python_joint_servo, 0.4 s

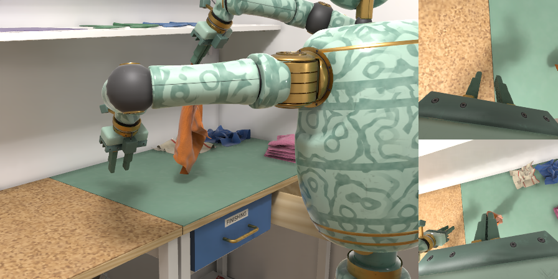R joints 119 -4 -85 76 106 -103 103, 551 109 1185, 60 11 -79, 19 -98 0, 2. L joints 99 72 -104 107 89 -65 55, 530 383 924, 42 -4 -91, -8 -100 1, 30. Torso joints 306. Base. Camera -603 995 1312, 75 -61 -24, -63 -78 0
right.servo_j([2.085, -0.066, -1.483, 1.331, 1.851, -1.801, 1.793])
right.gripper.move(0.002)
left.servo_j([1.728, 1.256, -1.816, 1.866, 1.558, -1.143, 0.953])
left.gripper.move(0.030)
torso.move(0.306)
base.move(0.000, 0.000, 0.000)

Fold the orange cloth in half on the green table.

right.servo_j([2.077, -0.063, -1.488, 1.342, 1.842, -1.795, 1.800])
right.gripper.move(0.000)
